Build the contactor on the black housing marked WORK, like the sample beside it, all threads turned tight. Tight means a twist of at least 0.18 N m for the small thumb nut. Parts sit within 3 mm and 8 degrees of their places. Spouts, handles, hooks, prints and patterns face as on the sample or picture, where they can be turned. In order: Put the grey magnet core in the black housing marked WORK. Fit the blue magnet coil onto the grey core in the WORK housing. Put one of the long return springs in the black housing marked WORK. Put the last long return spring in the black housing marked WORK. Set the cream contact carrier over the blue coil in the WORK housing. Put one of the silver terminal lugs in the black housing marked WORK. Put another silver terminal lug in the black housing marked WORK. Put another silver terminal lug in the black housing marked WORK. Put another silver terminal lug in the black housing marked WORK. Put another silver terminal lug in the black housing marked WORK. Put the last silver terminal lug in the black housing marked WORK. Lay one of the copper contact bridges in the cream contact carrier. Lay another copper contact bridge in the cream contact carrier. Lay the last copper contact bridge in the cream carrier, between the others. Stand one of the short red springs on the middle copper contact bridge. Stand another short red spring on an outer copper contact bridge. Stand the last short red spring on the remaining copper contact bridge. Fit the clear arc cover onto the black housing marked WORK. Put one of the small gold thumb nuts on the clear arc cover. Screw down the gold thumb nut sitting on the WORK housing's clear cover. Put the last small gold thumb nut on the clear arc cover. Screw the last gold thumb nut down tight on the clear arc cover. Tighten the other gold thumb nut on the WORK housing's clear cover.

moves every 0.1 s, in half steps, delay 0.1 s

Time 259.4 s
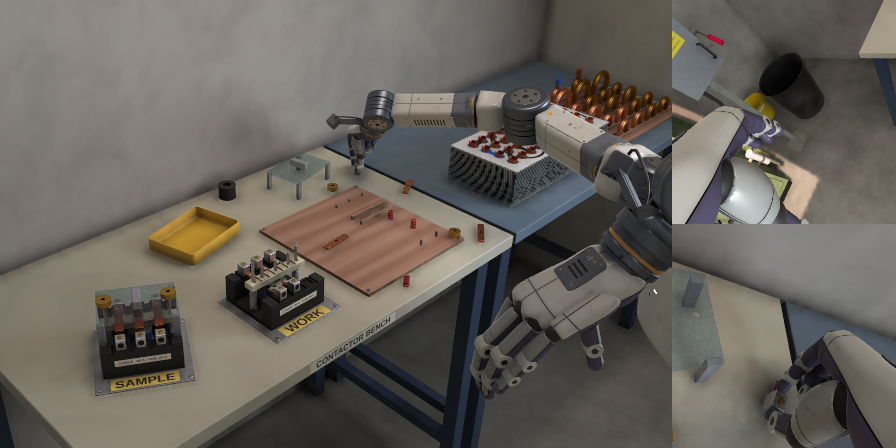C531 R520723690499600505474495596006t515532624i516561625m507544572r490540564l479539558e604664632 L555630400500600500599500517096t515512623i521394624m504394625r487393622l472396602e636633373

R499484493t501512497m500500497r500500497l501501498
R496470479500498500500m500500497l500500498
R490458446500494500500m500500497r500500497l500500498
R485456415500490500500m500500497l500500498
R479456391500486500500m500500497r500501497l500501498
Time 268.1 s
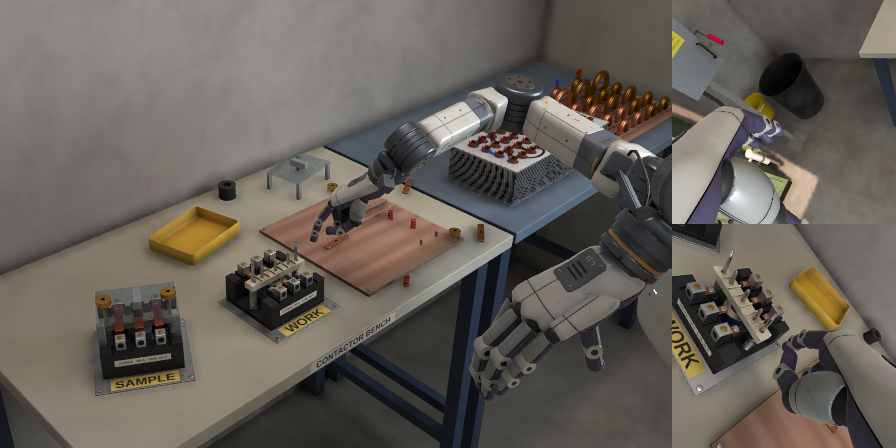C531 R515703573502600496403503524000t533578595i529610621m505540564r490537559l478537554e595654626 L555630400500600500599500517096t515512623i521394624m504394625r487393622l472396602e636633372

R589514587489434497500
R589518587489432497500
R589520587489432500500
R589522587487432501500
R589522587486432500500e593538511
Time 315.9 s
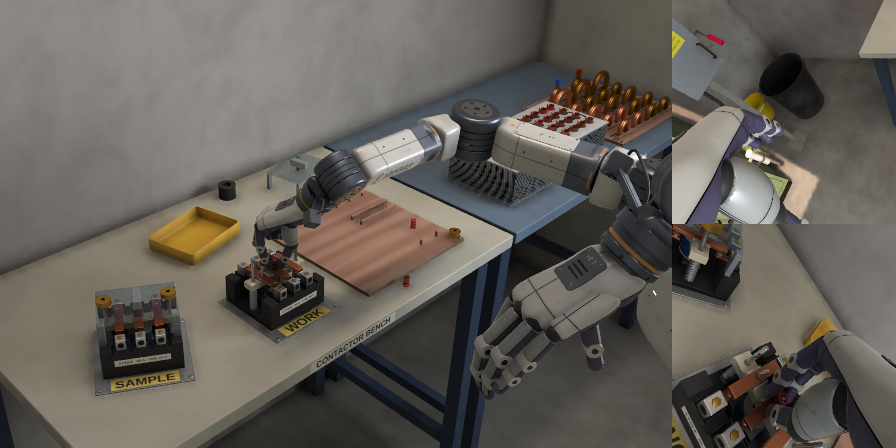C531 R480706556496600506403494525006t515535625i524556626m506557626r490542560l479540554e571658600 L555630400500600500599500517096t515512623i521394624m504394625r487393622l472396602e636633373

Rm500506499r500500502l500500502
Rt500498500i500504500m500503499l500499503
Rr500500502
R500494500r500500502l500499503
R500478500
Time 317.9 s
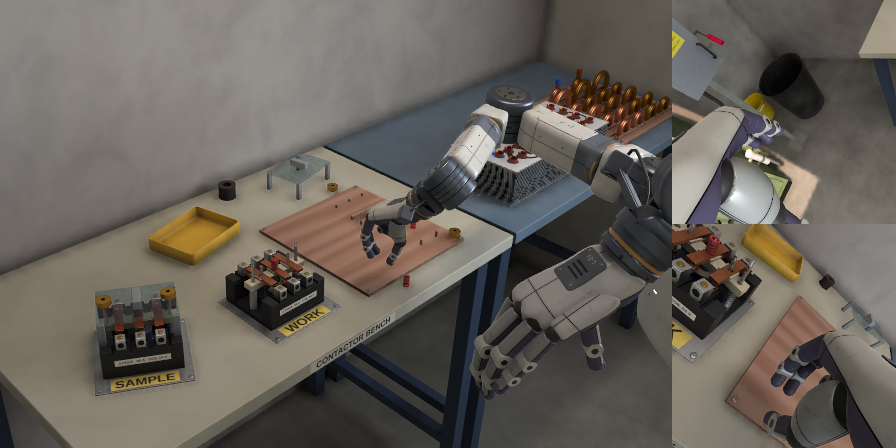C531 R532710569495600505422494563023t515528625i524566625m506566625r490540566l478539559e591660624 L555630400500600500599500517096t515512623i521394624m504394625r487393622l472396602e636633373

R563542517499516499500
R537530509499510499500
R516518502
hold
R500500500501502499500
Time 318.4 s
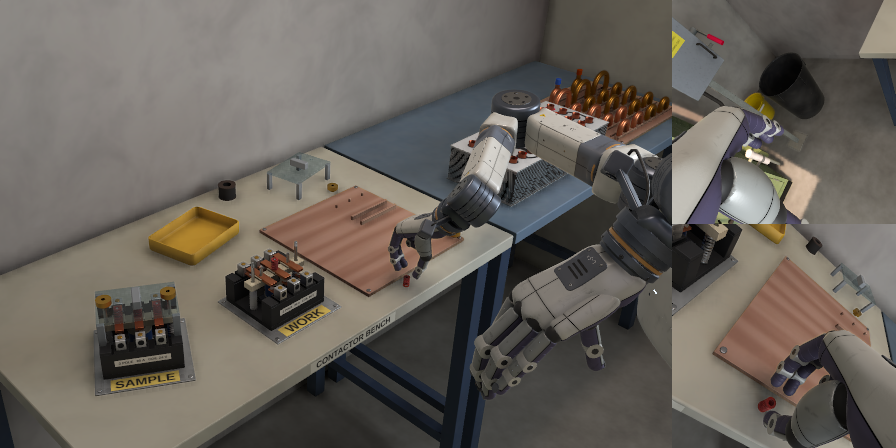C531 R543718572496600503429494570023t515528625i524566625m506566625r490540566l478539559e597664628 L555630400500600500599500517096t515512623i521394624m504394625r487393622l472396602e636633373

hold
hold
R499516501500498500500t500503500i500497500m500498500e503498503
R498532504t501505499i500498500e503502503
R498538504t500501500i500499500m501500500
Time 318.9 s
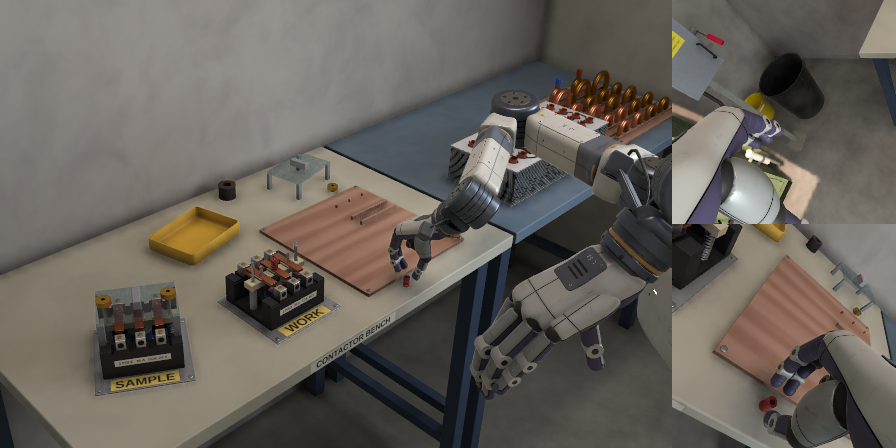C531 R543720572496600504429494570021t515529625i524565626m506565625r490540566l478539559e596664628 L555630400500600500599500517096t515512623i521394624m504394625r487393622l472396602e636633373

R499532501t500501500i500499500m500499500
R499518501t500499500
R500508500
hold
Rt500505500i500495500m500495500
Rt500504500
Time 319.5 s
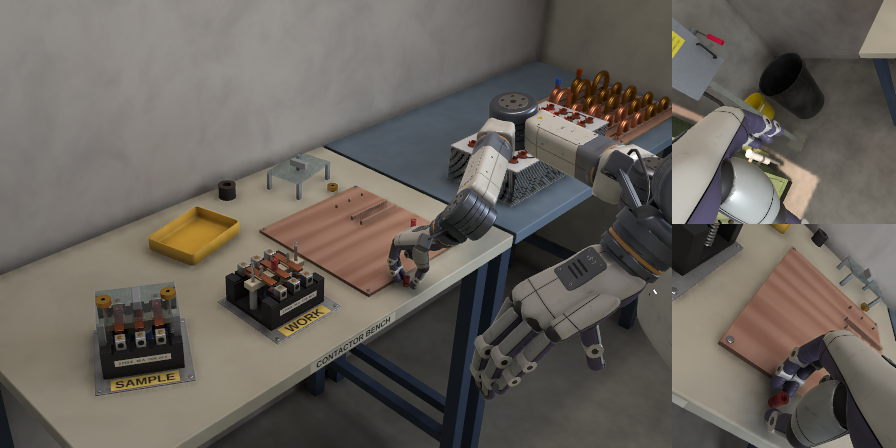C531 R543725573496600504429494570018t515530624i524563625m506563625r490540566l478539559e596665628 L555630400500600500599500517096t515512623i521394624m504394625r487393622l472396602e636633373

Rt500504500i500494500m500495500
Rt500504500i500494500m500495500
Rt500504500i500494500m500495500
Rt500499500i500494500m500499500
Rt500504499i499498499m500498499
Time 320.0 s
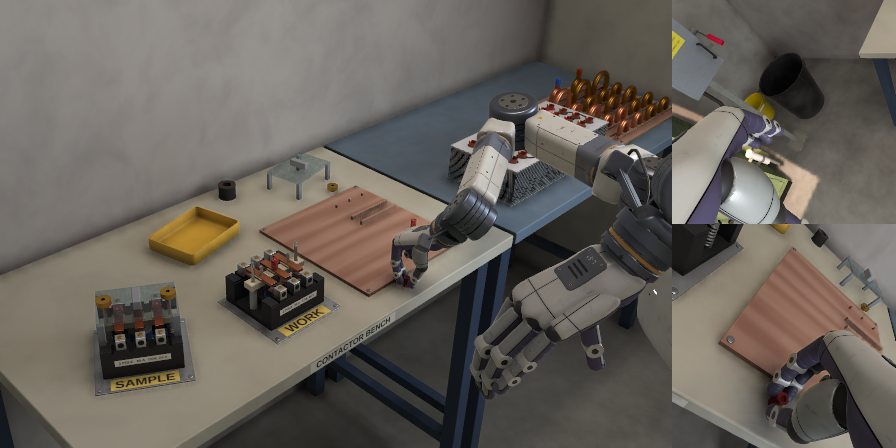C531 R543725572496600504429494570006t515535625i524555626m506557626r490540566l478539559e596665628 L555630400500600500599500517096t515512623i521394624m504394625r487393622l472396602e636633373

Rt500508497i499498498m500497497r500500497l501501498
R500498500t500507498i499501499m500497498
R497484500i500499500m500496499r500500497l501500497
R492466497i500498500r500500497l500500498
R469446491500504500500i500497499r500501498l500500498
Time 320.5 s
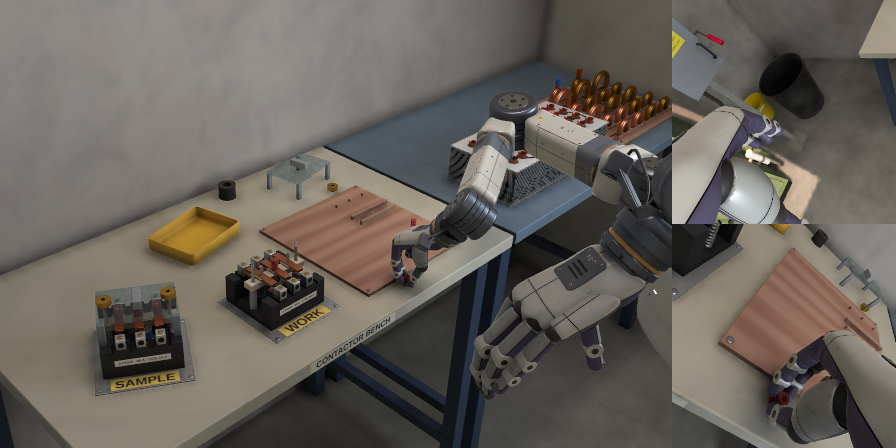C531 R543724572496600504429494570005t516536624i524555626m506557626r490540563l479540557e596665628 L555630400500600500599500517096t515512623i521394624m504394625r487393622l472396602e636633373

R444436482500508500500i499497499m500495498r500501498l500501498
R420436474500510500500
R409442468500512500500e439470448
R402448467500512500500e438472441
R400452468500512500500e438470432
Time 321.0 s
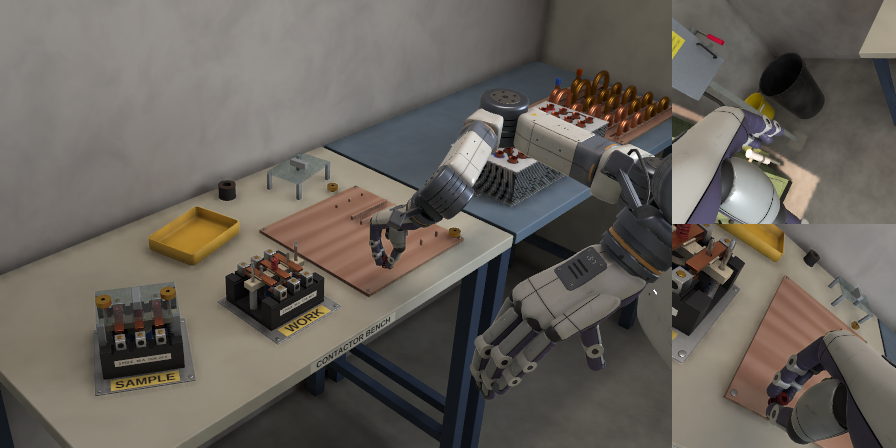C531 R529710568497600504433495574005t516536624i524554626m507557626r490541560l478540555e587660621 L555630400500600500599500517096t515512623i521394624m504394625r487393622l472396602e636633373

R397458468500510500500
R396462466501510501500t500506498
R396466466500510503500t500507498r500500499
R395470465500510503500m499495497l500500499
R393474464500510503500r500501498e450484401
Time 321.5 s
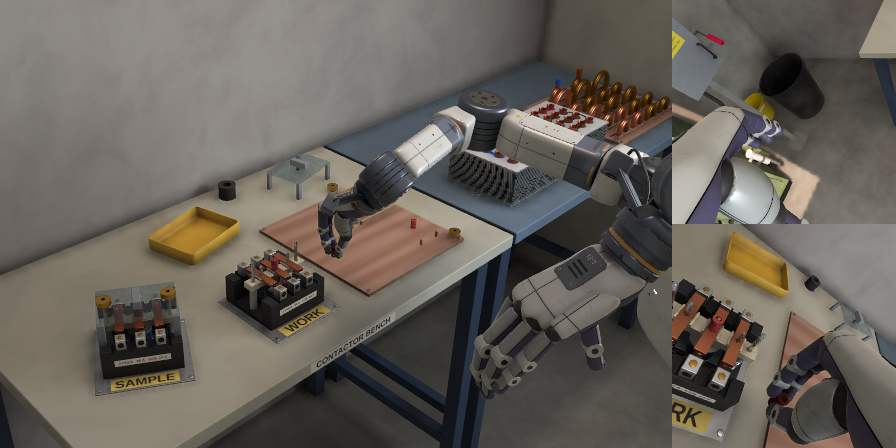C531 R507701561498600504439495579005t516536624i524554626m507557626r490541560l478540554e573655603 L555630400500600500599500517096t515512623i521394624m504394625r487393622l472396602e636633373

R393480464501510501500
R395488465501510501500
R402500469501510501500
R428514477500508503500
R458522488
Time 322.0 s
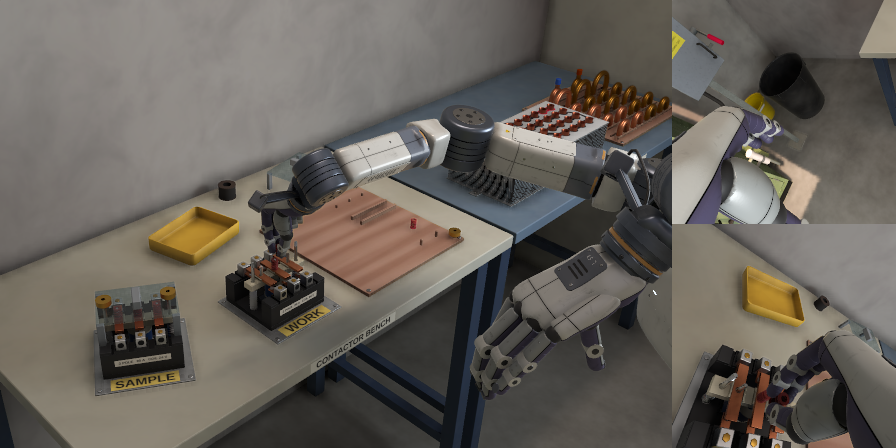C531 R482696552498600504447495584004t516536624i524554626m506556625r490542558l478540553e562653577 L555630400500600500599500517096t515512623i521394624m504394625r487393622l472396602e636633373

R483520497
hold
hold
hold
hold
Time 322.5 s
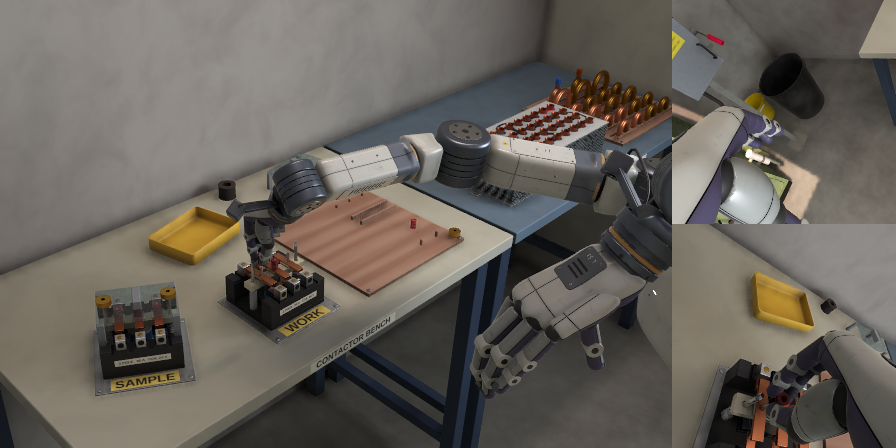C531 R474699550497600504449495586004t516536624i524554626m506556625r490542558l478540553e560656569 L555630400500600500599500517096t515512623i521394624m504394625r487393622l472396602e636633373

R499506501501502499500
R500510503
R500512503
R500512503t498507498l501501499
R500512500
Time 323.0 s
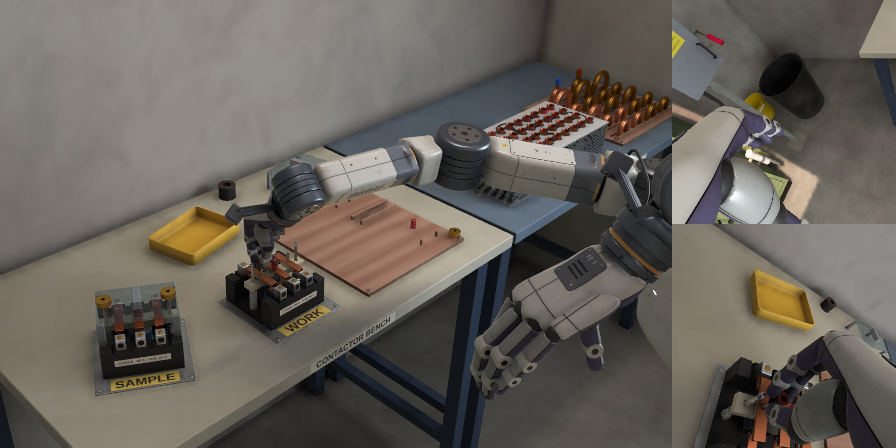C531 R474701550498600505450494586004t516536624i524554626m506556625r490542558l478540553e560657569 L555630400500600500599500517096t515512623i521394624m504394625r487393622l472396602e636633373

R500514500
R500514500
R500514500
R500512500
R500512500
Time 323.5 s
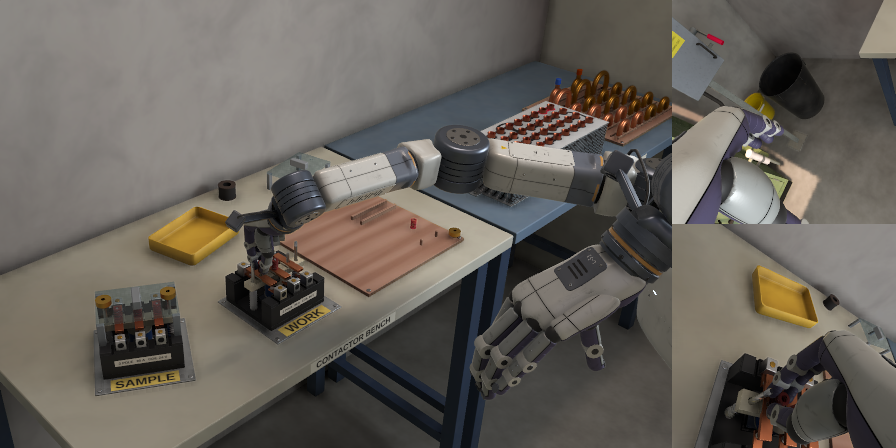C531 R474704550498600505450494586004t515536624i524553626m506556625r490542558l479541553e560658569 L555630400500600500599500517096t515512623i521394624m504394625r487393622l472396602e636633373

R500512500
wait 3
Rt500505499m500497499
Rt500501500i500499500m500499500
Rt500499500i500501500m500501500
Rt500497500i500504500m500503500
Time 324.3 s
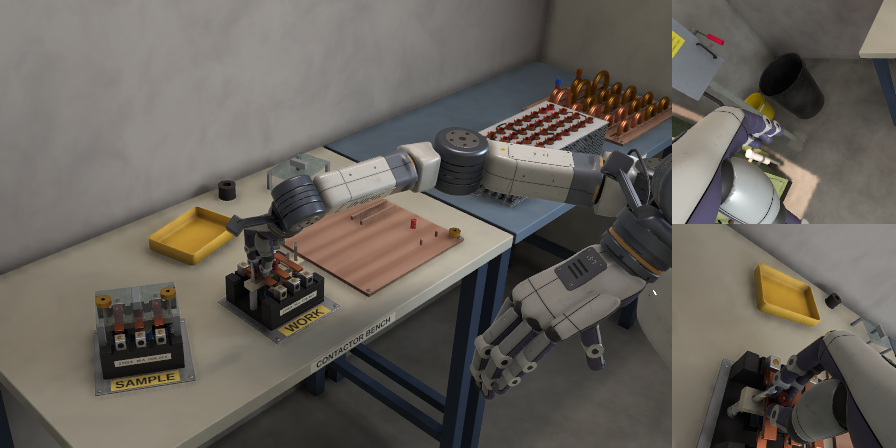C531 R474706550497600505450494586005t515535625i524554626m506557626r490542558l479541553e560659569 L555630400500600500599500517096t515512623i521394624m504394625r487393622l472396602e636633373

Rt500495500i500507500m500506500
Rt500494500i500510500m500506500r500498503l500499502
Rt500498500i500507500m500504500r500499505
Ri500503500m500501500l501497503
R500496500r500500503l501498503
